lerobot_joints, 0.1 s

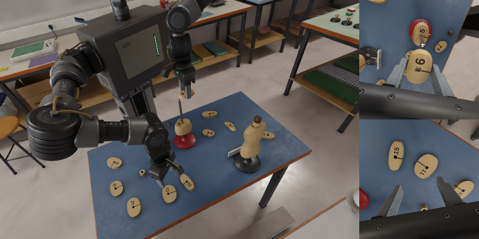R joints 97 32 -120 109 -63 -3 -34, 480 -238 122, 0 0 -100, 34 -94 0, 67. L joints 122 3 -102 129 -62 19 -73, 344 33 311, 0 0 -100, -94 34 0, 47. Torso joints 762. Base. Camera 834 -407 809, -56 44 -71, 70 71 -11
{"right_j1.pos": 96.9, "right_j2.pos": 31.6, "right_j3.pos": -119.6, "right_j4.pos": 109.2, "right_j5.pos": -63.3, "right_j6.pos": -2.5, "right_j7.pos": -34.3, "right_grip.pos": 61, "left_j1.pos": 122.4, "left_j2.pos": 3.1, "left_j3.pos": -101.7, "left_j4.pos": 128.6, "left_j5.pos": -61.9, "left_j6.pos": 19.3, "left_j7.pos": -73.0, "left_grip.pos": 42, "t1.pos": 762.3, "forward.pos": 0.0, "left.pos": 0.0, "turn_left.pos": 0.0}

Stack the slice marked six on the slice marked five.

{"right_j1.pos": 96.9, "right_j2.pos": 31.5, "right_j3.pos": -119.6, "right_j4.pos": 109.2, "right_j5.pos": -63.3, "right_j6.pos": -2.6, "right_j7.pos": -34.3, "right_grip.pos": 61, "left_j1.pos": 122.5, "left_j2.pos": 0.0, "left_j3.pos": -100.4, "left_j4.pos": 126.9, "left_j5.pos": -61.9, "left_j6.pos": 19.8, "left_j7.pos": -71.1, "left_grip.pos": 38, "t1.pos": 762.3, "forward.pos": 0.1, "left.pos": 0.0, "turn_left.pos": 0.0}
